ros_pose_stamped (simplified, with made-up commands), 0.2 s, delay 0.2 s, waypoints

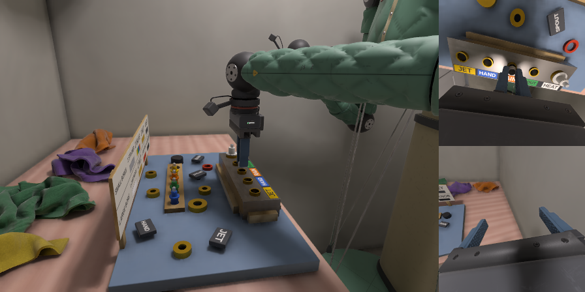R 595 -126 300, 93 -6 -37, 7 -94 34, 110. L 589 365 99, -1 0 -100, 29 -96 0, 15. Camera 577 941 322, 11 -94 -31, -99 -12 1
right_pose: {position: {x: 0.5948, y: -0.1259, z: 0.2997}, orientation: {x: 0.818, y: 0.125, z: 0.548, w: 0.122}}
right_gripper: {position: 0.1100}
left_pose: {position: {x: 0.5890, y: 0.3649, z: 0.0994}, orientation: {x: -0.989, y: -0.147, z: 0.003, w: 0.001}}
left_gripper: {position: 0.0151}

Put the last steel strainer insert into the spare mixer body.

right_pose: {position: {x: 0.5948, y: -0.1261, z: 0.2997}, orientation: {x: 0.818, y: 0.125, z: 0.548, w: 0.122}}
left_pose: {position: {x: 0.5879, y: 0.3652, z: 0.0854}, orientation: {x: -0.989, y: -0.146, z: 0.003, w: 0.001}}
left_gripper: {position: 0.0121}
